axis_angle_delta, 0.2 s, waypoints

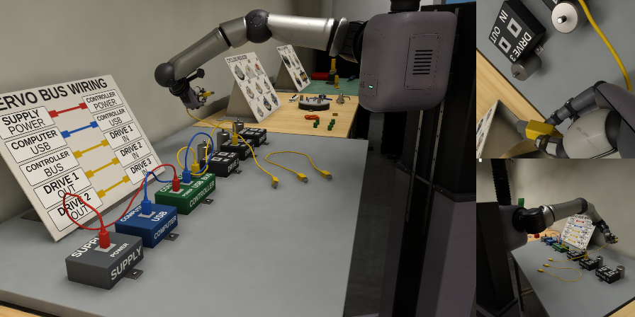R 465 -451 991, -59 -81 7, -7 -4 -100, 2, tips 12 29 104, 13 49 105, 6 38 53, -8 36 47. Base. Camera 598 886 1209, -17 -93 -31, -98 18 0

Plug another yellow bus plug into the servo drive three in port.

position: -1.7 0.3 0.3; rotation: -0.44 -0.56 -0.70 17.2; gripper: 0.0; thumb: 0.3 2.0 -0.8; index: 0.5 -2.2 -1.1; middle: 0.0 0.0 0.0; ring: 0.0 -0.1 0.1
base: 0.0 0.1 0.0
